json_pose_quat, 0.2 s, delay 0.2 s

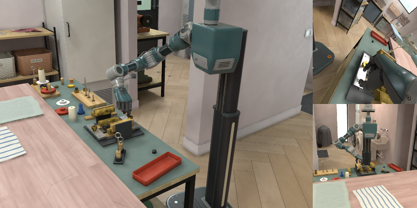R 441 -130 61, 1 2 -100, -15 99 2, 16, tips 15 23 124, 15 65 125, 7 44 75, -10 40 66, -21 39 60. Camera 837 1241 728, -35 -85 -40, -93 37 2
{"arm": {"position": [0.441, -0.130, 0.061], "rotation": [0.004, -0.073, 0.997, 0.008], "gripper": 0.016, "thumb": [0.015, 0.023, 0.124], "index": [0.015, 0.065, 0.125], "middle": [0.007, 0.044, 0.075], "ring": [-0.010, 0.040, 0.066], "little": [-0.021, 0.039, 0.060]}}

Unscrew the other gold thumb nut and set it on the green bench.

{"arm": {"position": [0.449, -0.099, 0.062], "rotation": [0.005, -0.073, 0.997, 0.007], "gripper": 0.018, "index": [0.015, 0.070, 0.126], "ring": [-0.010, 0.041, 0.066], "little": [-0.021, 0.039, 0.059]}}
